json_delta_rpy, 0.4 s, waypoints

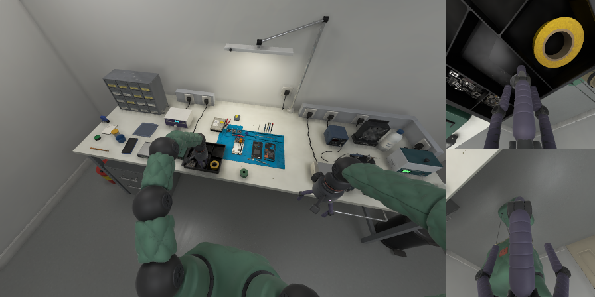R 378 -290 295, 0 0 -100, 0 -100 0, 102. L 637 278 26, 0 0 -100, -29 -96 0, 42. Camera 51 16 956, 62 13 -77, 20 -98 0

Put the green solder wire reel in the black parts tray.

{"right": {"position": {"x": 0.5, "y": -1.1, "z": -0.1}, "rotation": {"roll": 0.0, "pitch": -0.1, "yaw": 0.0}}, "left": {"position": {"x": -0.9, "y": -45.7, "z": 55.2}, "rotation": {"roll": 0.0, "pitch": 0.1, "yaw": 0.0}, "grip": 0.66}}
